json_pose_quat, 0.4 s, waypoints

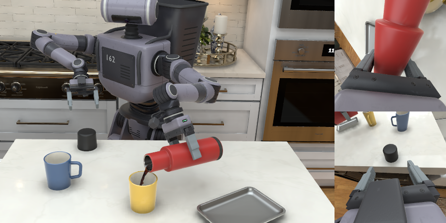R 422 109 118, 47 73 -50, 84 -55 -1, 94. L 462 681 125, 7 56 -82, -16 -81 -57, 76. Camera 1319 1338 722, -70 -61 -38, -67 74 4
{"right": {"position": [0.422, 0.109, 0.118], "rotation": [0.242, -0.763, -0.411, -0.437], "gripper": 0.094}, "left": {"position": [0.462, 0.681, 0.125], "rotation": [0.296, -0.951, 0.087, -0.010], "gripper": 0.076}}

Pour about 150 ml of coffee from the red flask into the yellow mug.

{"right": {"position": [0.422, 0.109, 0.119]}, "left": {"position": [0.462, 0.680, 0.128], "rotation": [0.297, -0.951, 0.087, -0.010], "gripper": 0.067}}
